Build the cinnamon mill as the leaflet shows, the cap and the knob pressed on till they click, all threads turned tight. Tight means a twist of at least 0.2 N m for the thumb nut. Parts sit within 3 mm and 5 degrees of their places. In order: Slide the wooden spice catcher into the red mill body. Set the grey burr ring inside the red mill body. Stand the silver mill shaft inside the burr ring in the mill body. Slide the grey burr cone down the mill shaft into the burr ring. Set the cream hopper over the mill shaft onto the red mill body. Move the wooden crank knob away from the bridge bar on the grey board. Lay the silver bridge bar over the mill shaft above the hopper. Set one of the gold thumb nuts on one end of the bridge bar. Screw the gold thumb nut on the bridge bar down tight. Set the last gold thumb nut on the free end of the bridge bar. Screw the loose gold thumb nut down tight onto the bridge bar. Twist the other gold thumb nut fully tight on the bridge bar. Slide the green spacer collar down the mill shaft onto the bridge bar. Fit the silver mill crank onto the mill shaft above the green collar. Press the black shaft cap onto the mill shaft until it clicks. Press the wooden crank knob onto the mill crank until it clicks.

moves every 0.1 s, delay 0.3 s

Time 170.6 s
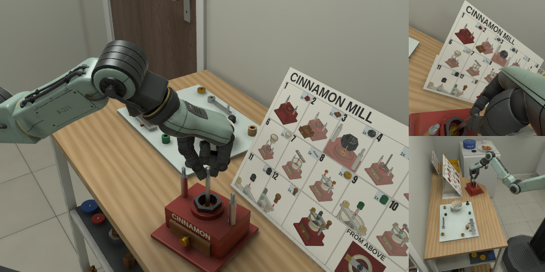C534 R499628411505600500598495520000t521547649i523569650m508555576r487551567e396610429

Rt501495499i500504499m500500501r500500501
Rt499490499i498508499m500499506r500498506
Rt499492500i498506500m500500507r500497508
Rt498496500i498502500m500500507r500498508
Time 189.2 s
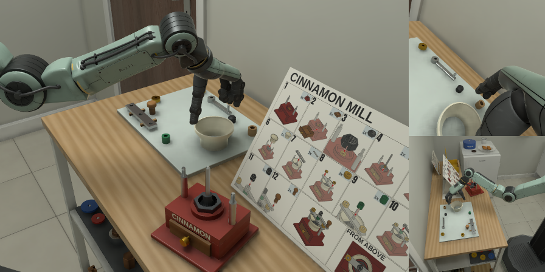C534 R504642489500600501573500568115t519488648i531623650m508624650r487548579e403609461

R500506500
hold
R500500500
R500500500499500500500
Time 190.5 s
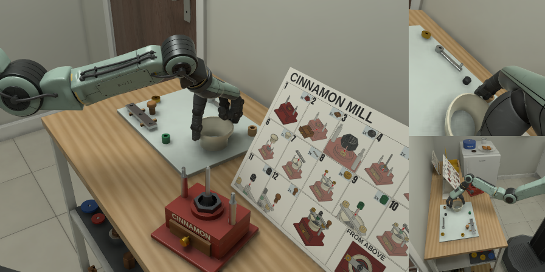C534 R504652489500600500573500568104t520495649i530615652m508621650r487548579e401611461

Rm500496500
Rm500495500
Rm500495500
Rm500495500
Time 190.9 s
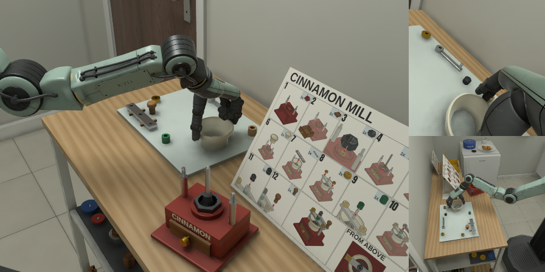C534 R504652489500600500573500568106t520494649i530622650m508616650r487548579e401611461

Rm500500499
Rt500506501i500498501m500499500
Rt500513502i500495502m500496500r500500497
R500499500t500517502i500493502m500492500r500500496
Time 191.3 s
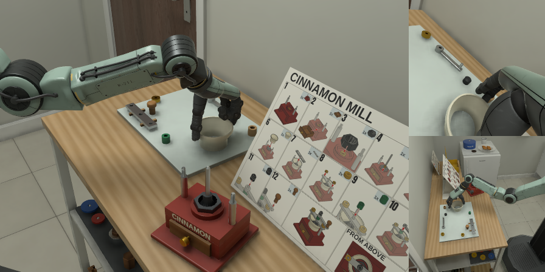C534 R504652489500600500573500568104t520494649i530623650m508611650r487548579e401611461

R500491500t500513502m500491500
R500482498m500489499r500500497
R499472487t499511501i500498500r500500497
R497466476500499500500r500500497
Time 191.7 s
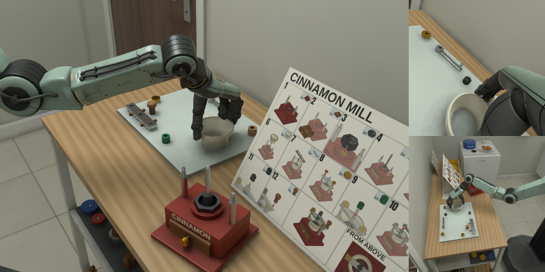C534 R504652489500600500573500568097t520499650i530617652m508613650r487548576e401611461

R498463469r500501497
R498463465500499500500t499513501r500501497
R497464463
R497464464500499501500r500501497
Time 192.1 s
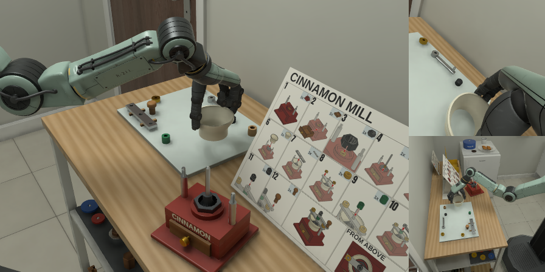C534 R504641483500600500573500569096t520498650i530615652m508612650r487548573e403609458

R497464464500499501500
R498463463500498501500
R498465462m500488499r499502499
R497467462500499500500
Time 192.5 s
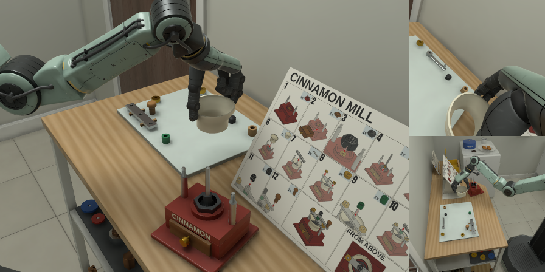C534 R503623466501600500572500570096t520499650i530615652m508612650r487550569e406604450

R496474458500499500500
R496480454500498500500
R497488451500498500500
R496496450500498501500
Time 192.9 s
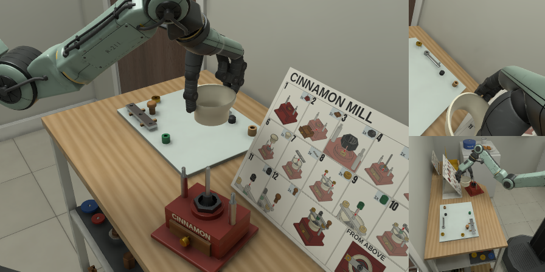C534 R502609451500600500570500571096t520499649i530615652m508612650r486552567e411595440

R496501451500497501500
R497505453499497500500
R497516463499497499500
R498527475500496500500t498512501m500489500
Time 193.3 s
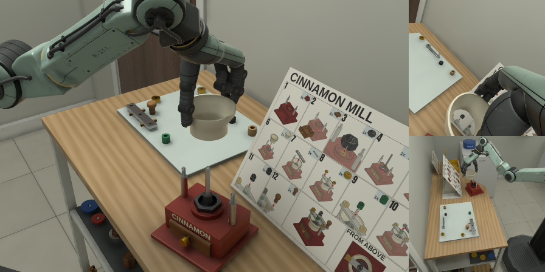C534 R500604426500600501568500574096t520499649i530615652m508612650r486552567e412587428

R499531488
R500530497
R500529501
R500528501
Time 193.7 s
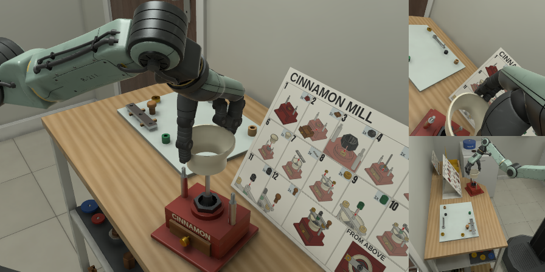C534 R500613411500600501563500577096t520498649i530615652m508612650r486552567e410583419

R500524501
R499519501
R500510500
R500502500
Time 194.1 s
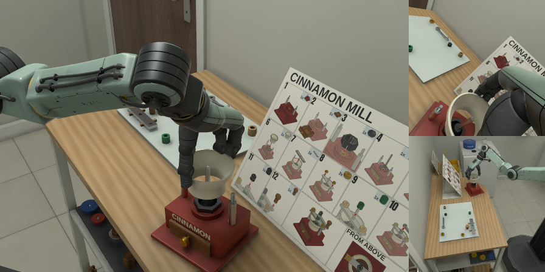C534 R500626411499600500563500577096t519499649i530615652m508612650r486552567e409587419

hold
hold
hold
R500502501500500499500
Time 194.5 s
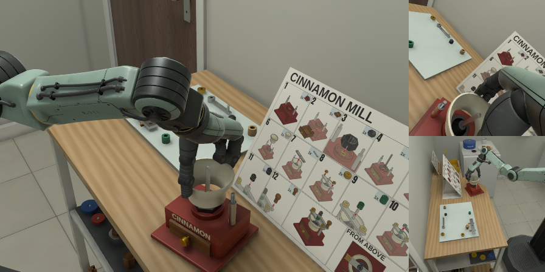C534 R500630411500600500563500577096t519499649i530615652m508612650r486552567e408589419

R500504501
R500505500
R500505500
R499505501
R499505501499500500500
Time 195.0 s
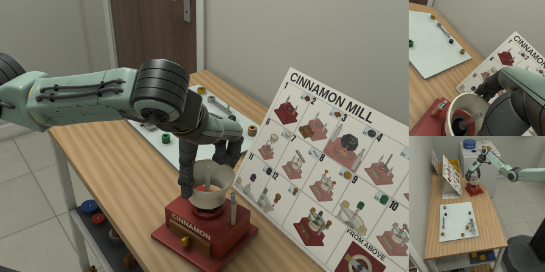C534 R500631412501600500564500577096t519499649i530615652m508612650r486552567e407590420

R500504501
R500504500
R500504500500500499500
R500503500
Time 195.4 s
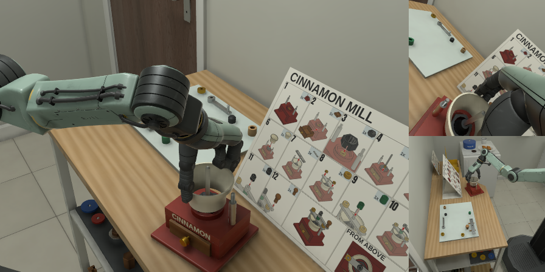C534 R500633412501600500564500577096t519499649i530615652m508612650r486552567e407591420

R500503500
R500503500
R500504500
R500504500t500512501i500499500m500488499
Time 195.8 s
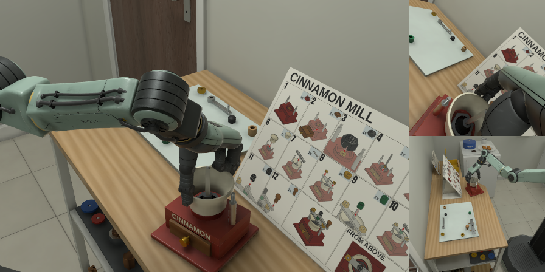C534 R500635412501600499563500577096t519499649i530615652m508612650r486552567e406592420

R499505500
R499507500
R500508500
R500504500
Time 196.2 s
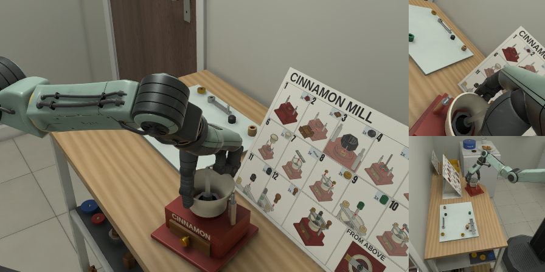C534 R500636412501600499564500577096t519499649i530615652m508612650r486552567e406592420

hold
hold
R500501500
Rt500509501m500491500
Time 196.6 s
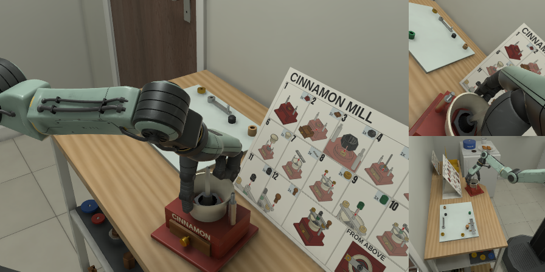C534 R500639412501600499563500577096t520498649i530615652m508612650r486552567e406593420

Rt500503500m500497500
Rt500499500i500501500m500501500
hold
Ri500501500m500501500
Rt500500501i500501500m500501500
Rt500497500i500503499m500503500
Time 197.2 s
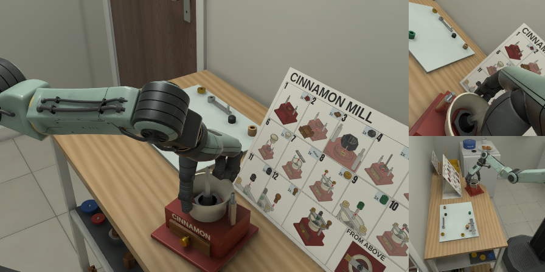C534 R500639412501600499563500577099t520497649i530615652m508613650r486552567e406593421

Rt500494499i500505499m500508500r500498503
Ri500506499m500509500r501497507
Rt500496499i500505499r501497508
Rr500499507
Rr500500505
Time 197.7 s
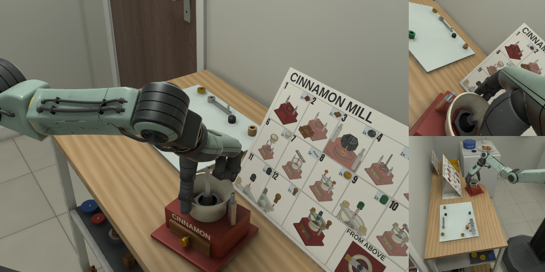C534 R500639412501600499563500577103t520494649i530618651m508616650r486552567e406593420

Rt500499500
R500499500i500499500r500500502
R500498500
R500493500
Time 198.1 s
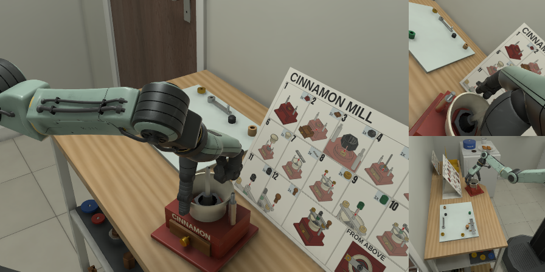C534 R500639412501600499563500577115t520490648i531624650m508624650r486549577e406593420

R500487501i500501500
R500477501
R500469500
R500466500
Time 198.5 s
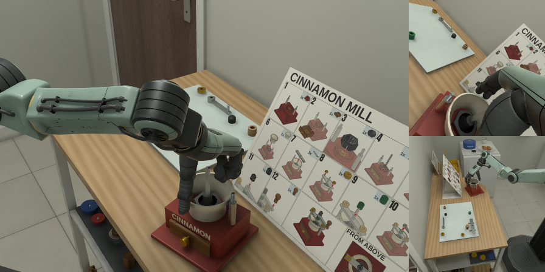C534 R500638412501600499563500577115t520489648i531623650m508624650r486549579e406592420

R499469500
R499477500
R500484500
R500492500
